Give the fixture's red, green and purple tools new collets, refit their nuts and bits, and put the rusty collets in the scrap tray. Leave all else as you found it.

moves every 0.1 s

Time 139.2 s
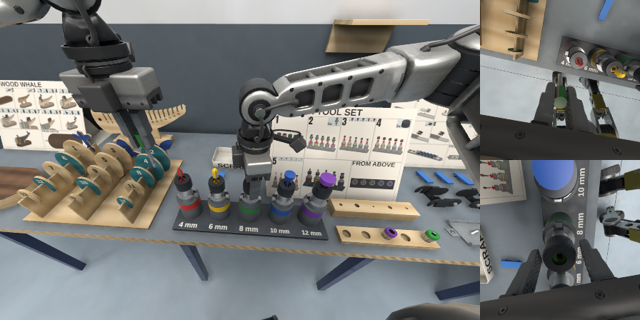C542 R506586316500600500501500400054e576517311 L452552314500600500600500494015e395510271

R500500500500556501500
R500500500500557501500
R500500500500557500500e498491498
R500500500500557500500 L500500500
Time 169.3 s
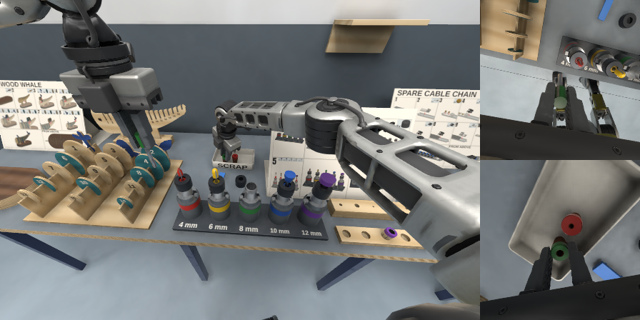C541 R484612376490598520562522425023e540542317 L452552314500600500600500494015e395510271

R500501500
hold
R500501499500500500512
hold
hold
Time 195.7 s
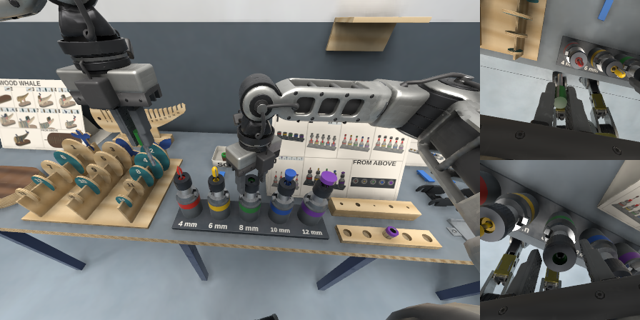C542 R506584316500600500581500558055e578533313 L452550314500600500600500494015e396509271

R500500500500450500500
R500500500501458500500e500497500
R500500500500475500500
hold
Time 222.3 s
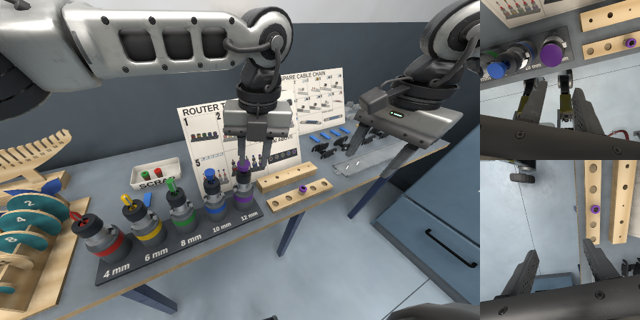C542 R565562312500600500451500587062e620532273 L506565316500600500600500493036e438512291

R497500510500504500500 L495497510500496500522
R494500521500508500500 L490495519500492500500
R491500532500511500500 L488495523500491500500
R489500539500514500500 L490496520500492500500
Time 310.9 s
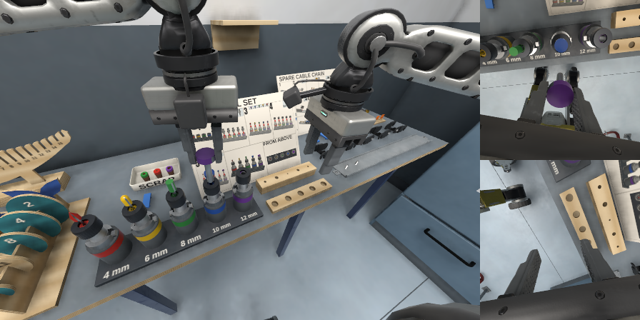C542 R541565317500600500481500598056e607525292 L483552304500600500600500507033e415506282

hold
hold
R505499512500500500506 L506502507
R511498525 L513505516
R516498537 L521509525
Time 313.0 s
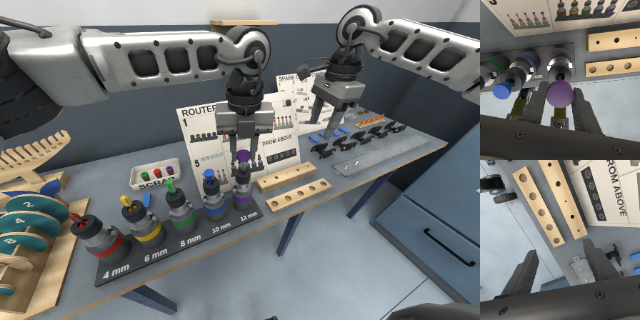C542 R554563349500600500481500598062e602525298 L500570325500600500600500507033e436517292

hold
L499500500
hold
L500501500
L500510500
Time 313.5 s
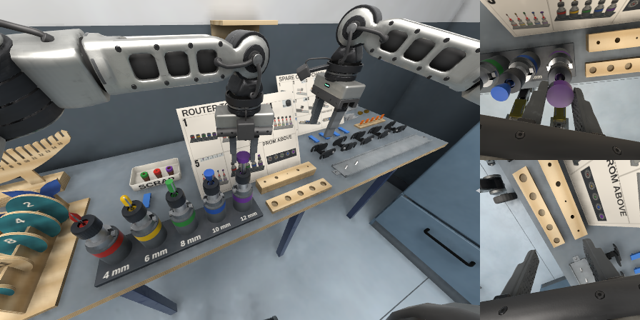C542 R555563349500600500481500598062e602525298 L500571325500600500600500507033e436517292

L500518500
L499519500
L499514500
L499507500
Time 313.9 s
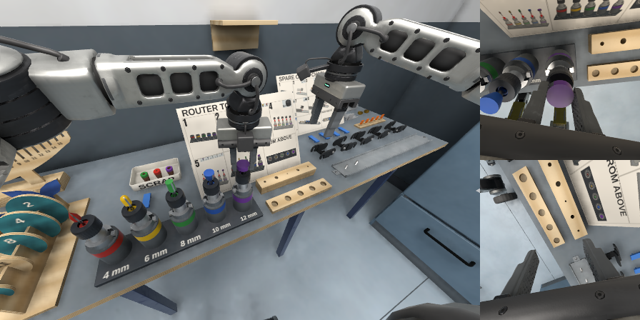C542 R554563349500600500481500598062e602525298 L500578325500600500600500507033e436521293

hold
hold
L500501500500500500521
hold
hold
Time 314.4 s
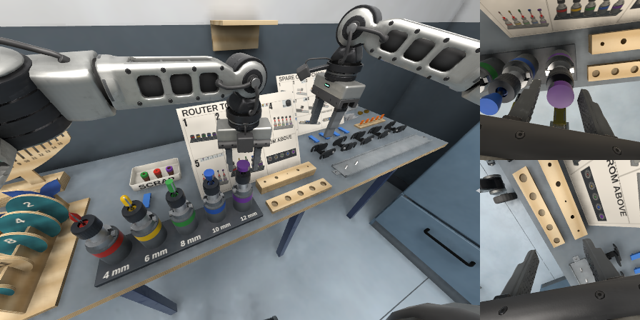C542 R555563349500600500481500598062e602525298 L500578325500600500600500507054e436521293

L500500500
L500493500
L500480500
L502466497e503480495
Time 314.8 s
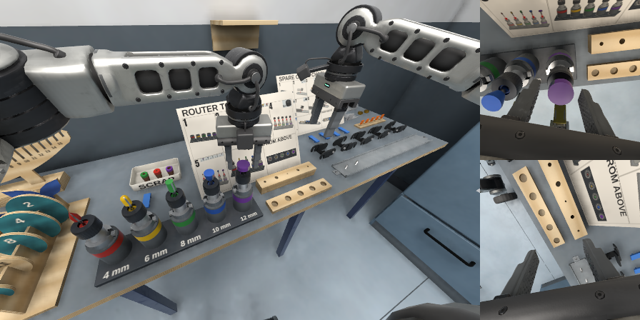C542 R555563349500600500481500598062e602525297 L500575325500600500600500507054e436519293

L504456492
L508456482
L513462470
L515472466
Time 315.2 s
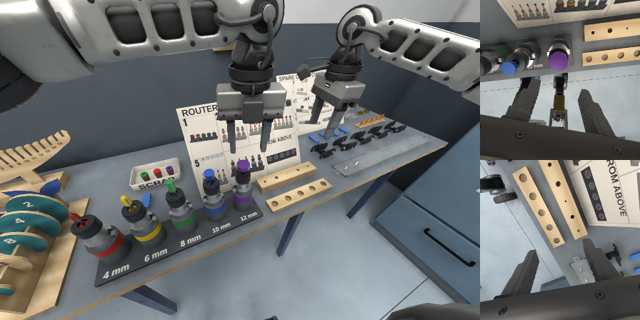C542 R555563349500600500481500598062e602525297 L504557318500600500600500507054e437509290

L513479471
L508487481
hold
hold
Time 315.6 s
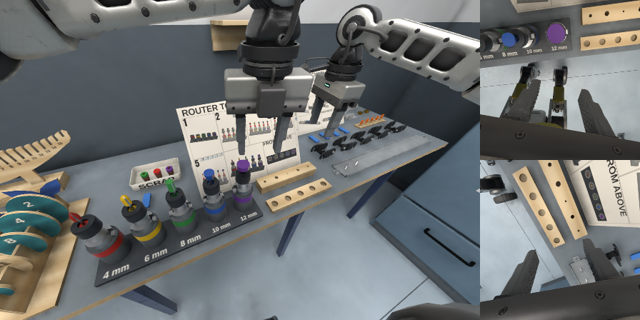C541 R554563349500600500481500598062e602525298 L507551309500600500600500507054e439505288

L500500500
hold
hold
hold
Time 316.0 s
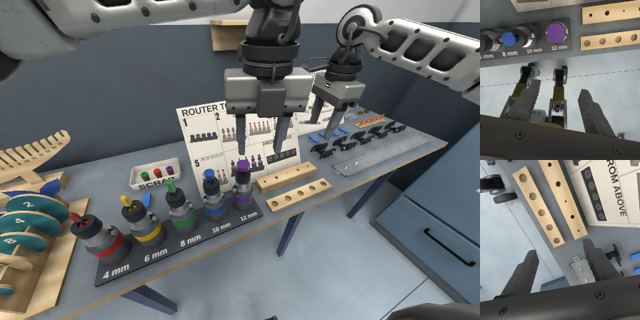C542 R554563349500600500481500598062e602525298 L507551309500600500600500507054e439505288

hold
hold
hold
hold
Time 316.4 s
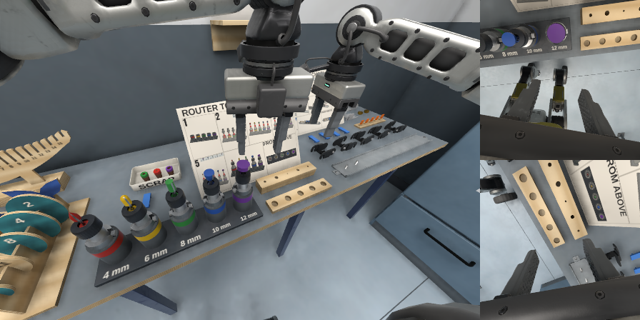C542 R554563349500600500481500598062e602525298 L507551309500600500600500507054e439505288

done
